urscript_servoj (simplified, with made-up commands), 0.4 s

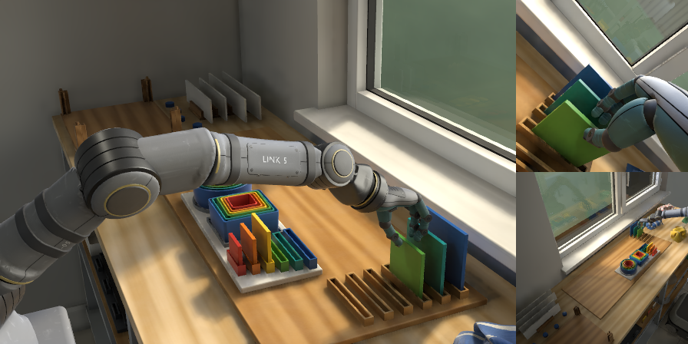R joints 28 46 39 71 -52 24 30, 703 -20 112, 24 0 -97, 97 -1 24, 16, tips 13 25 104, 18 54 105, 3 54 105. Torso joints 450. Base. Camera 138 -840 651, 33 86 -39, 93 -37 -4
servoj([0.4852, 0.8011, 0.6891, 1.2478, -0.9118, 0.4115, 0.5177])
rq_move(204)
set_thumb([0.013, 0.025, 0.104])
set_index([0.018, 0.054, 0.105])
set_middle([0.003, 0.054, 0.105])
set_torso([0.450])
set_base([0.000, 0.000, 0.0000])

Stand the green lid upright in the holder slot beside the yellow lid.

servoj([0.4716, 0.8113, 0.6612, 1.2596, -0.9251, 0.3791, 0.5416])
rq_move(203)
set_thumb([0.013, 0.024, 0.104])
